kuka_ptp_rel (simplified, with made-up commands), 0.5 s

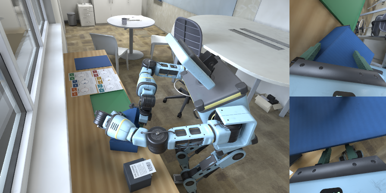R joints 128 9 -99 101 88 -83 102, 459 26 91, 15 -3 -99, -17 -99 0, 44. L joints 113 9 -83 46 124 -84 -19, 599 -6 101, -33 -61 -72, -67 -39 63, 105. Torso joints 368. Base. Camera 527 813 899, -8 -80 -59, -100 7 5

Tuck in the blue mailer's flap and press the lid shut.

R: PTP_REL {A1 0.20, A2 0.02, A3 0.17, A4 -0.11, A5 0.14, A6 -0.16, A7 -0.15}
R: GRIP(43.7)
L: PTP_REL {A1 -1.35, A2 -0.18, A3 0.08, A4 -0.46, A5 -0.81, A6 0.70, A7 -1.00}
L: GRIP(103.8)
SET_torso({t1 -1.3})
